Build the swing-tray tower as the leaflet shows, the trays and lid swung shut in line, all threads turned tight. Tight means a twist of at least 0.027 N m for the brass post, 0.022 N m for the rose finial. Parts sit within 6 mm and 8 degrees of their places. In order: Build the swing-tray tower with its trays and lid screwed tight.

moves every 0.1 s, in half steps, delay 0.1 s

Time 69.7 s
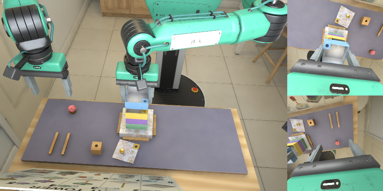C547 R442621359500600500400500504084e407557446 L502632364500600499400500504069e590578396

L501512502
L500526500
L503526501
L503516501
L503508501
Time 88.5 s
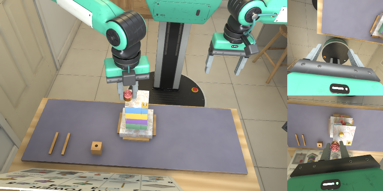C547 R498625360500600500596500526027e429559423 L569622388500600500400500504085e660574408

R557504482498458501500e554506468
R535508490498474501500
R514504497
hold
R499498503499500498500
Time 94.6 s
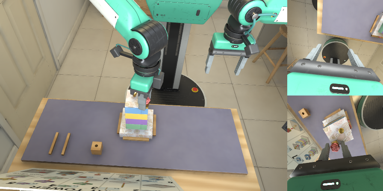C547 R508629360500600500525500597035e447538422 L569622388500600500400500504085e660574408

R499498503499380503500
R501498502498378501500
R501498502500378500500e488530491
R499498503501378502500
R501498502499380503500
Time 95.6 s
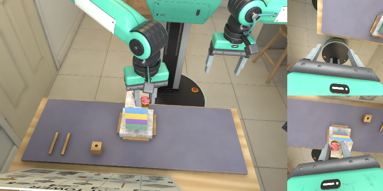C547 R508629360500600500406500466035e439552419 L569622388500600500400500504085e660574408

R501498502501378502500
R499500503500378500500e496522495
R499498503500378500500
R499498503500378500500
R501498502498378501500e499516496
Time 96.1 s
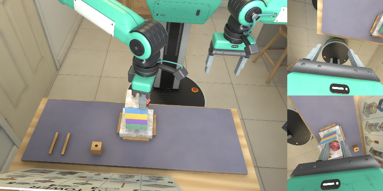C547 R507629360500600500487500401035e437558419 L569622388500600500400500504085e660574408

R501500502499378503500
R501498502501378502500
R501498502501380502500
R499498503500378500500
R499498503501378502500e502514495
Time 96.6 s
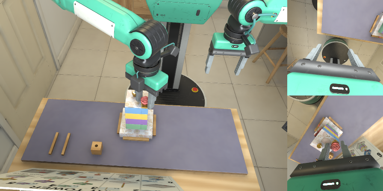C547 R508629360500600500582500443035e436562418 L569622388500600500400500504085e660574408

R499498503501378502500
R501498502501378502500
R501498502500378500500e499514498
R501498502498404501497
R499498503498452501496
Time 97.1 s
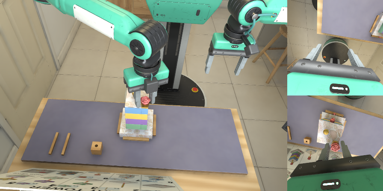C547 R508629359500600500589500546034e435566418 L569622388500600500400500504085e660574408

R499498503500486500500
R500498500500498500497
R501498502
R499498503500502500497
R499498503
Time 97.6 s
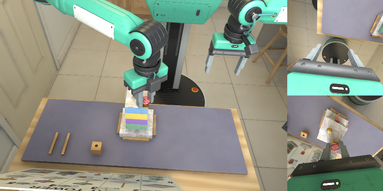C547 R508629360500600500582500557027e435566418 L569622388500600500400500504085e660574408

hold
R499498503500526500500
R499498503500574500500
R499498503500610500500
R499498503500624500500e506484500
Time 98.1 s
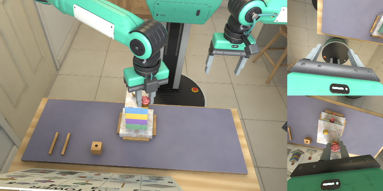C547 R508629360500600500599500515027e435565418 L569622388500600500400500504085e660574408

R499498503499624498500
R499498503499624498500
R499498503499624498500e506488500
R499498503499624498500
R499498503499626498500
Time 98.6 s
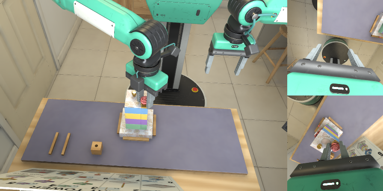C547 R508629360500600500566500425027e436562418 L569622388500600500400500504085e660574408

R501500502499626498500e508486499
R499500503499624498500
R499498503499624498500
R499498503499624498500e511480500
R499498503499624498500
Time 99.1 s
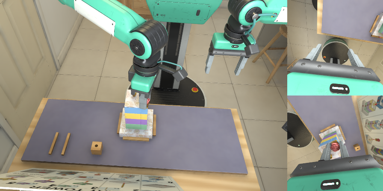C547 R508629359500600500450500413027e437556419 L569622388500600500400500504085e660574408

R499498503499624498500
R499498503500624500500
R499498503500624500500e515480499
R499498503499624498500
R499498503499624498500
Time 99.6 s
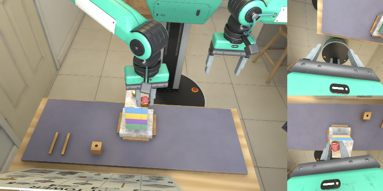C547 R508629359500600500400500507027e440551420 L569622388500600500400500504085e660574408

R499498504499626498500e517478500
R501498502499626498500
R499498503499624498500
R499498503499624498500e522474501
R499498503499624498500
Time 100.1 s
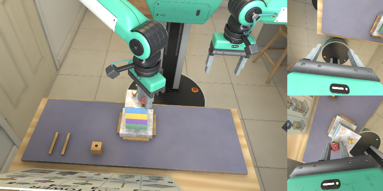C547 R508629360500600500463500593027e443544421 L569622388500600500400500504085e660574408

R499498503499624498500
R499498503499624498500
R499498503500598500500
R499498503500550500500
hold
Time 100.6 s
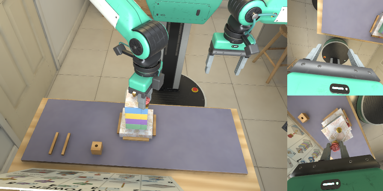C547 R508630360499600500548501588027e447538422 L570622388500600500400500504085e660574408

hold
R499498503500500500508
Re508500497
hold
hold
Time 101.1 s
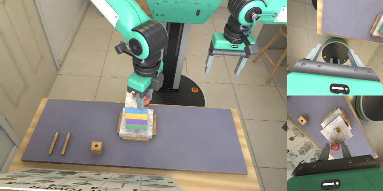C547 R507630360500600500550500587035e448537422 L569622388500600500400500504085e660574408

R501498502500492500500
R501498502500454500500
R501498502500412500500
R499498503500388500500
R498498501501384502500
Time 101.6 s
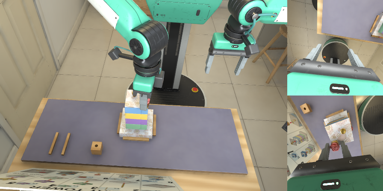C547 R508629360500600500510500600035e446540422 L569622388500600500400500504085e660574408

R499498503499384503500
R501500502498384501500e489526493
R499498503500384500500
R501498502501384502500
R499498503501386502500
